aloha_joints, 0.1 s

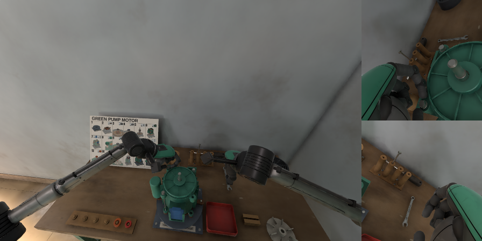R joints 43 50 -59 133 27 -93 71, 398 -124 263, 0 -1 -100, 100 -9 0, 12, tips 17 28 106, 17 66 108, 6 43 74, -10 40 66, -21 39 60. L joints 29 45 -41 115 50 -65 3, 438 102 212, 1 -1 -100, -71 71 -1, 2, tips 9 -35 106, 26 -59 108, 6 -44 70, -9 -41 62, -22 -41 56. Torso joints 376. Base. Camera 98 10 693, 82 9 -57, 11 -99 0
[0.505, 0.780, -0.724, 2.013, 0.880, -1.129, 0.058, 0.02, 0.009, -0.035, 0.106, 0.026, -0.059, 0.108, 0.006, -0.044, 0.070, -0.009, -0.041, 0.062, -0.022, -0.041, 0.056, 0.758, 0.868, -1.030, 2.323, 0.466, -1.621, 1.248, 0.13, 0.017, 0.028, 0.106, 0.017, 0.066, 0.108, 0.006, 0.043, 0.074, -0.010, 0.040, 0.066, -0.021, 0.039, 0.060, 0.376, 0.000, 0.000, 0.000]

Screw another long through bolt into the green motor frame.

[0.505, 0.779, -0.725, 2.011, 0.880, -1.128, 0.056, 0.06, 0.019, -0.033, 0.106, 0.018, -0.061, 0.109, 0.006, -0.044, 0.070, -0.009, -0.041, 0.061, -0.021, -0.041, 0.056, 0.759, 0.866, -1.030, 2.321, 0.466, -1.622, 1.247, 0.13, 0.016, 0.028, 0.106, 0.017, 0.066, 0.108, 0.006, 0.043, 0.074, -0.010, 0.040, 0.066, -0.021, 0.039, 0.060, 0.376, 0.000, 0.000, 0.000]
